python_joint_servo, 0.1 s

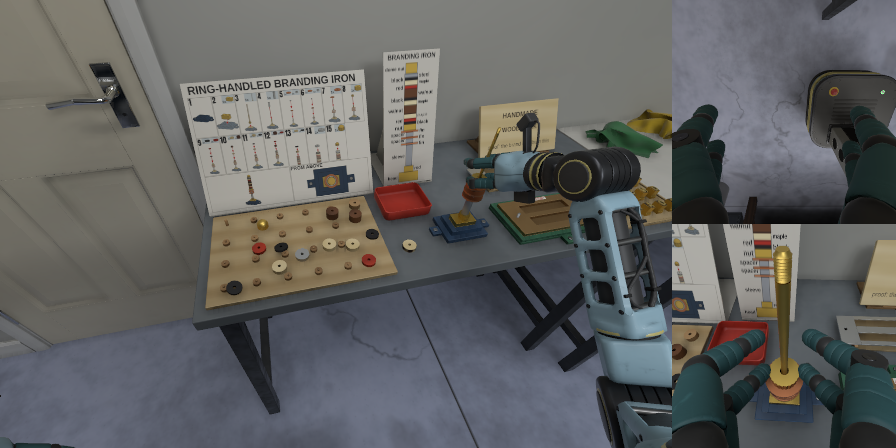R joints 12 36 18 114 42 -74 87, 571 -407 946, 84 5 -53, 6 -100 0, 31, tips 19 -24 131, 19 24 131, -19 21 132, -19 -20 132. L joints 85 114 -105 143 -105 77 -59, 251 370 789, 0 0 -100, 0 -100 0, 112, tips 19 66 131, 19 -66 131, -19 -66 131, -19 66 131. Torso joints 598. Base. Head -12 45. Camera 131 -16 1301, 69 -15 -71, -21 -98 0
right.servo_j([0.206, 0.621, 0.314, 1.987, 0.741, -1.283, 1.526])
right.gripper.move(0.031)
right.move_thumb(0.019, -0.024, 0.131)
right.move_index(0.019, 0.024, 0.131)
right.move_middle(-0.019, 0.021, 0.132)
right.move_ring(-0.019, -0.020, 0.132)
left.servo_j([1.479, 1.986, -1.834, 2.503, -1.831, 1.336, -1.028])
left.gripper.move(0.112)
left.move_thumb(0.019, 0.066, 0.131)
left.move_index(0.019, -0.066, 0.131)
left.move_middle(-0.019, -0.066, 0.131)
left.move_ring(-0.019, 0.066, 0.131)
torso.move(0.598)
base.move(0.000, 0.000, 0.000)
head.move(-0.208, 0.784)

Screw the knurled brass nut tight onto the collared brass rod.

right.servo_j([0.206, 0.622, 0.315, 1.983, 0.751, -1.283, 1.517])
right.gripper.move(0.032)
right.move_thumb(0.019, -0.025, 0.131)
right.move_index(0.019, 0.025, 0.131)
right.move_ring(-0.019, -0.022, 0.132)
base.move(0.000, 0.000, 0.001)
